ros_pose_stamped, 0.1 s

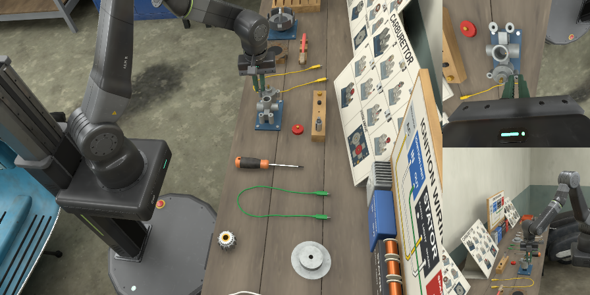R 451 323 916, -1 0 -100, -99 -12 1, 8. Base. Camera 635 -521 1732, -25 57 -78, 97 19 -18
pose: {position: {x: 0.4514, y: 0.3232, z: 0.9165}, orientation: {x: 0.748, y: -0.664, z: -0.002, w: 0.002}}
gripper: {position: 0.0080}
base: {forward: 0.0000, left: 0.0000, turn_left: 0.000}

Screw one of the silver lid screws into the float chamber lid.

pose: {position: {x: 0.4532, y: 0.3223, z: 0.9166}, orientation: {x: 0.641, y: -0.767, z: -0.002, w: 0.002}}
gripper: {position: 0.0230}
base: {forward: 0.0000, left: 0.0001, turn_left: 0.000}
